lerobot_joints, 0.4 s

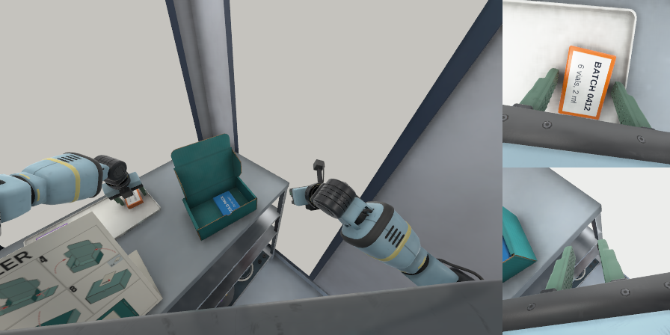R joints 31 36 -36 122 17 -79 41, 484 -204 120, 70 8 -70, 12 -99 0, 32. L joints 90 39 -116 53 91 -52 53, 595 438 18, 22 15 -97, 54 -84 -1, 73. Torso joints 517. Base. Head -5 42. Camera 94 -7 599, 74 -6 -67, -9 -100 0
{"right_j1.pos": 31.4, "right_j2.pos": 36.4, "right_j3.pos": -36.4, "right_j4.pos": 121.9, "right_j5.pos": 17.1, "right_j6.pos": -79.2, "right_j7.pos": 41.1, "right_grip.pos": 29, "left_j1.pos": 89.7, "left_j2.pos": 38.6, "left_j3.pos": -116.4, "left_j4.pos": 53.5, "left_j5.pos": 90.8, "left_j6.pos": -52.0, "left_j7.pos": 53.2, "left_grip.pos": 66, "t1.pos": 517.4, "forward.pos": 0.0, "left.pos": 0.0, "turn_left.pos": 0.0, "pan.pos": -4.9, "tilt.pos": 42.0}

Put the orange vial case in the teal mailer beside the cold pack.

{"right_j1.pos": 31.4, "right_j2.pos": 36.4, "right_j3.pos": -36.4, "right_j4.pos": 121.9, "right_j5.pos": 17.1, "right_j6.pos": -79.2, "right_j7.pos": 41.0, "right_grip.pos": 29, "left_j1.pos": 89.8, "left_j2.pos": 38.6, "left_j3.pos": -116.4, "left_j4.pos": 53.6, "left_j5.pos": 90.7, "left_j6.pos": -52.0, "left_j7.pos": 53.8, "left_grip.pos": 63, "t1.pos": 517.4, "forward.pos": 0.1, "left.pos": 0.0, "turn_left.pos": 0.0, "pan.pos": -4.9, "tilt.pos": 42.0}
